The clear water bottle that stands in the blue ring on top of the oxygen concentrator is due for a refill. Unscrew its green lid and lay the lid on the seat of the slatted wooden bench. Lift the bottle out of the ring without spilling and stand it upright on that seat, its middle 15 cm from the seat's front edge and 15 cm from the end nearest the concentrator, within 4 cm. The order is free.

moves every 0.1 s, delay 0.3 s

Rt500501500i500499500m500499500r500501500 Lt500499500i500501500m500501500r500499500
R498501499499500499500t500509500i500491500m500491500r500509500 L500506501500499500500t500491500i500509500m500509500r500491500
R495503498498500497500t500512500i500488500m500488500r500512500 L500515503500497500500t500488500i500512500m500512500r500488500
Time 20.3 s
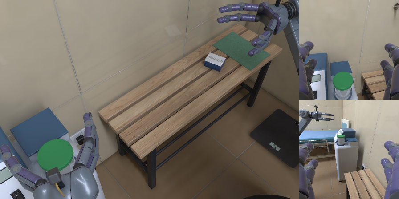C550 R572650446409507459458495591151t522413676i522587676m478587676r478413676e666725411 L448636335458507590591497542151t522588676i522412676m478412676r478588676e523712225

R492506497496501493500t500511500i500489500m500489500r500511500 L499526505499494500500t500489500i500511500m500511500r500489500
R488508496494502490500t500508499i500490499m500490499r500510499 L500536507498492500500t500492500i500511500m500511500r500489500
R485510495492502488500t500505500i500489500m500489500r500511500 L500543508499491499500t500495500i500510500m500510500r500490500
R484512494491502487500t500505500i500496500m500496500r500504500 L500548509499490499500t500495500i500504500m500504500r500496500
R483513494490503486500t500506500i500495500m500495500r500505500 L500551509498489499500t500494500i500504500m500504500r500496500
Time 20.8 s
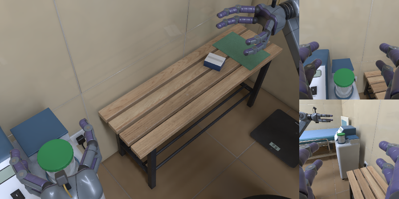C550 R568653444410513459460505591127t522427676i522573676m478573676r478427676e668723412 L447647337451508587587498550128t522574676i522427676m478427676r478573676e531716224

R483512494490504486500t500500501i500492501m500492501r500508501 L501552508498488499500t500499501i500509501m500509501r500491501
R483512494491504486500t500515501i500469499m500469499r500531499 L501552508498489499500t500484501i500532499m500532499r500468499
R483513494491504486500t500503500i500500499m500500499r500500499 L501552508498489499500t500499500i500501500m500501500r500499500
R484513494491505486500t500511500i500491500m500491500r500509500e497492508 L501548507498490499500t500501499i500491499m500491499r500509499
R484513494492506486500t500495499i500516500m500516500r500484500 L502542506498491499500
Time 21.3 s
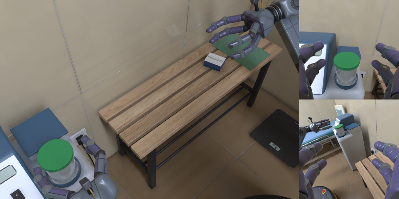C550 R559661441413529460470532590104t522434677i522557677m478557677r478443677e670718417 L447675342434511574574498567103t522565677i522443677m478443677r478557677e549725224

R484512494492506487500 L502534504498492499500
R485512494492507487500 L501526503498494500500
R486511495493506487500i500504499m500504499r500496499 L501515502499497500500
R488509496494505489500 L500506501
R490508497495505492500 L500501500
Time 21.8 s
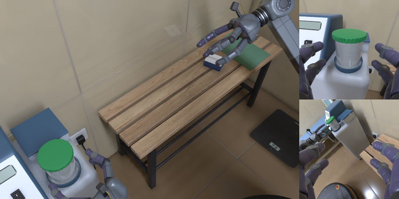C550 R550669438419545463491552585108t522436676i522563677m478563677r478437677e668713422 L447697344422513562562500578113t522566676i522434676m478434676r478566676e564733233

R493506498497504495500
R497502499498502497500
R499500499
hold
hold
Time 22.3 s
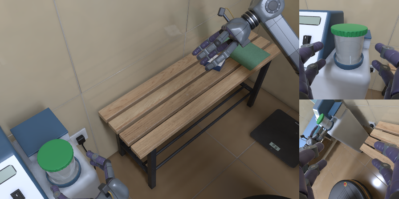C550 R545673437423554465505560580109t522436676i522564676m478564676r478436676e665709425 L447698344422514561562500579113t522566676i522434676m478434676r478566676e565734233

L499500501t500498500i500501500m500501500r500499500
L495501504t500493500i500505500m500505500r500495500
L490502507t500494500
L485503511i500505500m500505500r500495500
L482503514i500505500m500505500r500495500
L481503514i500505500m500505500r500495500
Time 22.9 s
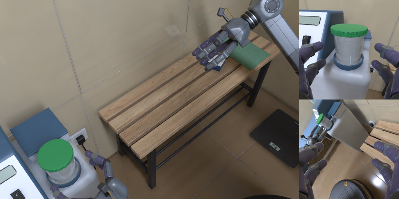C550 R545673437423554465505560580109t522436676i522564676m478564676r478436676e665709425 L445699346422514561562500579104t522561676i522438676m478438676r478562676e562735235

L482503513t500499500i500505500m500505500r500495500
L485502511t500497500i500505500m500505500r500495500
L490502508t500496500i500505500m500505500r500495500
L495501504t500496500i500505500m500505500r500495500
Lt500496500i500505500m500505500r500495500
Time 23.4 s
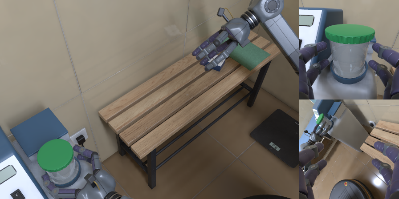C550 R545673436423554465505560580109t522436676i522564676m478564676r478436676e665709425 L436700353422514561562500579097t522559676i522444676m478444676r478556676e552737242

Lt500497500i500505500m500505500r500495500
Lt500496500i500505500m500505500r500495500
Lt500496500i500500501m500505500r500500501
Lt500495500i500499500m500499500r500501500
Lt500500499m500499500
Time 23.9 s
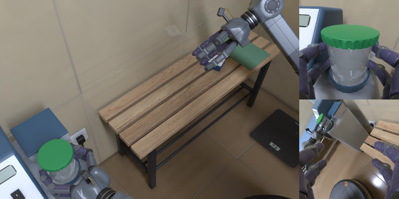C550 R545673437423554465505560580109t522436676i522564676m478564676r478436676e665709425 L434701355422514561562500579085t522554676i522449676m478450676r478551676e551737243

Lt500485498i500524496m500523496r500476496
Lt500469493i500548487m500547487r500453488
Lt500456487i500562476m500562475r500439476
Li500560477r500439477
Lm500560476r500440477
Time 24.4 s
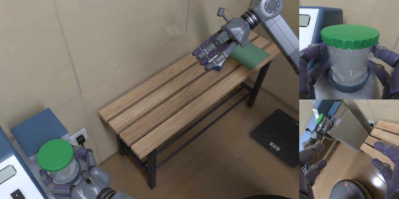C550 R545673437423554465505560580109t522436676i522564676m478564676r478436676e665709425 L434701355422514561562500579078t522549675i522452676m478453675r478549676e551737243

R500501500 L500498500
R497503499499502497500 L500492500i500560477
R494505498497504495500 L500484500
R492505497496505493500 L502475501
R491507496495506491500 L506469503500501500500
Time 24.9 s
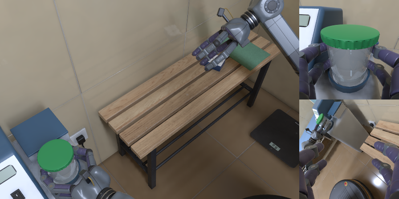C550 R544674436424555466509561579109t522436676i522564676m478564676r478436676e665709425 L434699355422514561562500579077t522548675i522452675m478453675r478548675e550737243

R489510496495507489500 L515472509500503500500e488499507
R487512496494509488500 L524480516500506500500e494500505
R486512495493510488500 L533490523500508500500
R486512495494510487500e482493504 L539498527500509500500
R486512495495511487500 L542503530500510500500
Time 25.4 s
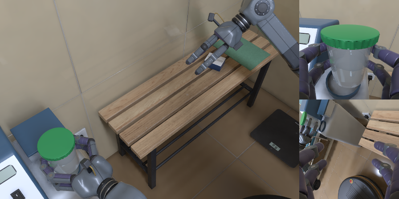C550 R539679435431565469529565571109t522436676i522564676m478564676r478436676e660705428 L440687359425514565566500575077t522548675i522452675m478453675r478548675e544736246

R486511495495511487500 L541505531500510500500
R486511496495512488500 L539510531500511500500
R486512496495512488500 L537514532501511500500
R487512495496512488500 L535519533501510500500
R487511495496513488500 L533523533500510500500e501501501
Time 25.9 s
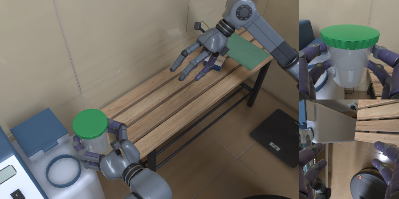C550 R531687432443578474560560552109t522436676i522564676m478564676r478436676e650701430 L465690378440514579579500561077t522548675i522452675m478453675r478548675e546736245

R487510495497513489500 L530525532500510500500e499500501
R487511495497513489500 L528527532500510500500e496499501
R487511496498513489500 L527530532500510500500
R487510496498513489500e482487501 L526531531500509500500
R487510496498514489500e485482504 L525531531500509500500
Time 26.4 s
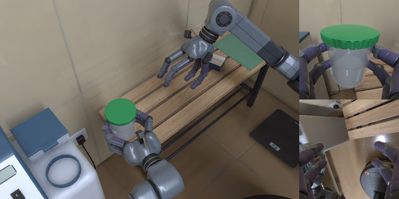C550 R524693430456587480581549532109t522436676i522564676m478564676r478436676e640696431 L481702394453514587588500547077t522548675i522452675m478453675r478548675e547737246

R488510496499514489500e486480504 L526531532500509500500
R488510496500514490500e485479503 L525532532500509500500
R488509496500515490500e483483500 L524530531500509500500
R488509496500515490500e481484498 L521527527500508500500
R487510496500515491500e482482498 L518522522500507500500
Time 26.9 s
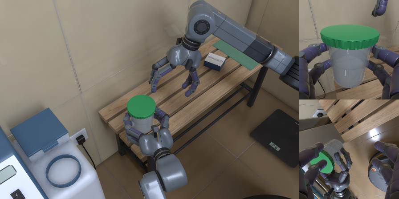C550 R517700428473595488596528504109t522436676i522564676m478564676r478436676e630686432 L498721415470514594595500531077t522548675i522452675m478453675r478548675e542737250

R488509495501515491500e481484496 L513516516500506500500
R489509495502514491500e479485494 L508511510
R488509496502514491500e480481494 L503505505500502500500
R488507497503514492500
R491506497503512494500e483487493
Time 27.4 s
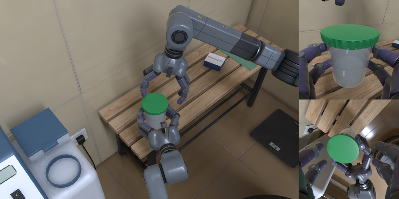C550 R511705426487599494597511478109t522436676i522564676m478564676r478436676e619677430 L506731424479514597598500522077t522548675i522452675m478453675r478548675e535736255

R493505497502509495500e489487495
R495503498501507496500e490490495
R495502498501507497500
R497502499501512499500
R500500499501519500500
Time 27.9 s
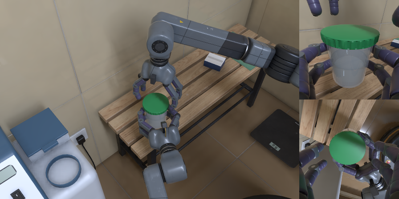C550 R507708425499600499591501459109t522436676i522564676m478564676r478436676e610669426 L506732424480514597598500520077t522548675i522452675m478453675r478548675e533735255

R501499500500528500500
R500499500500536500500
R500500500500543500500
R500500500500547500500
R500500500500548500500
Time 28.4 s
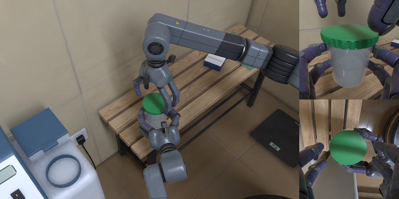C550 R506709425500600500564500423109t522436676i522564676m478564676r478436676e609670425 L506732424480514597598500520077t522548675i522452675m478453675r478548675e533735255

R500500500500548500500
R501500500500548500500
R501499500500549500500e498508497
R500499500500548500500e499502499
R500500499500544500500e502489504
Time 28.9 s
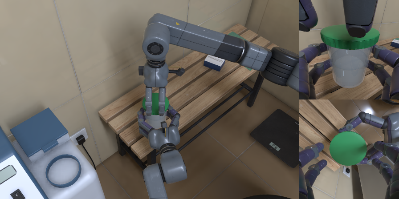C550 R506709425500600500477500403109t522436676i522564676m478564676r478436676e608672425 L506732424480514597598500520077t522548675i522452675m478453675r478548675e533735255

R500499500500536500500
R501499500500526500500
R500500500500515500500
R500500500
R500500500500501500500
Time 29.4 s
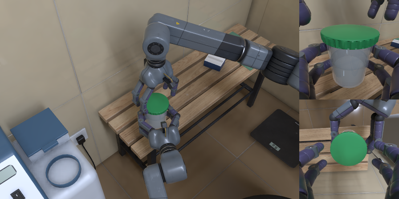C550 R506709425500600500415500448109t522436676i522564676m478564676r478436676e609670425 L506731424480514597598500520077t522548675i522452675m478453675r478548675e533735255

hold
hold
R500506500t500508500i500495500m500495500r500505500
R500513501
R500516502t500506500i500495500m500495500r500505500
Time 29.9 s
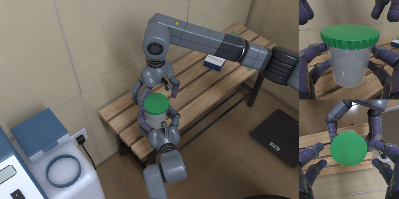C550 R506709425500600500413500450109t522436676i522564676m478564676r478436676e608671425 L506732424480514597598500520077t522548675i522452675m478453675r478548675e533735255

R500513502t500501500i500495500m500495500r500505500
R501507501t500499500i500495500m500495500r500505500
Rt500500499i500495500m500495500r500505500
Rt500502500i500495500m500495500r500505500
Rt500503500i500495500m500495500r500505500
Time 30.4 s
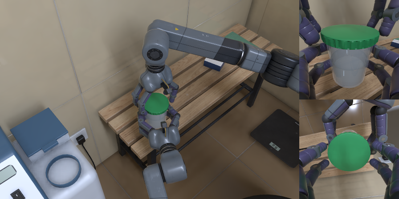C550 R506716426500600500414500450095t522442676i522556676m478556676r478444676e609673425 L506732424480514597598500520077t522548675i522452675m478453675r478548675e533735255

Rt500504500i500499500m500495500r500505500
Rt500504500m500499500r500501500
Rt500505500
Rt500505500
Rt500515499i500476498m500476498r500523498
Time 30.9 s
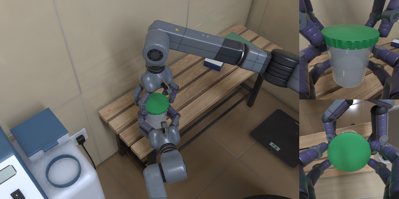C550 R506716426500600500414500450089t522446676i522554676m478553676r478447676e609673425 L506732424480514597598500521077t522548675i522452675m478453675r478548675e533735255

Rt500531494i500453489m500452489r500546489
Rt500544487i500436477m500436476r500562477
Ri500438478m500438477
hold
Rr500560478
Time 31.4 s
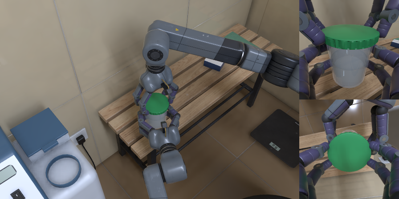C550 R506716426500600500414500449082t523450676i522552676m478550676r478450676e609673425 L506731424480513597598500520077t522548675i522452675m478453675r478548675e533735255

Rr500559478
hold
R500498499
R500497499
hold
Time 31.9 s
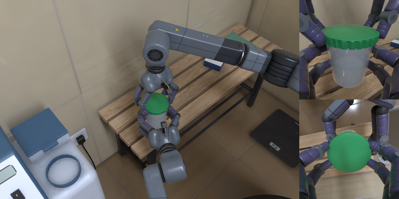C550 R506716426500600500414500449081t524451675i522552675m478550676r478451675e610674425 L506731424480513597598500520077t522548675i522452675m478453675r478548675e532735255

L500500500499499500500
hold
hold
R501498500500493500500
R501498500500485500500
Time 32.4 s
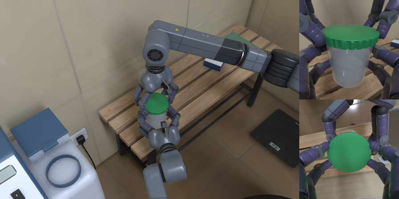C550 R506716425500600500414500449081t524451675i522552675m478550676r478451675e609673425 L506731424480514597598500520077t522548675i522452675m478453675r478548675e533735255

R501498499500479500500
R501497499500474499500
R501497499500468499500 Li500558479m500558478
R502497500500462499500i501438478m501440478r501558479
R503496500501456499500i501438478m501440478r501558479 Li500556481m500556479r500438476
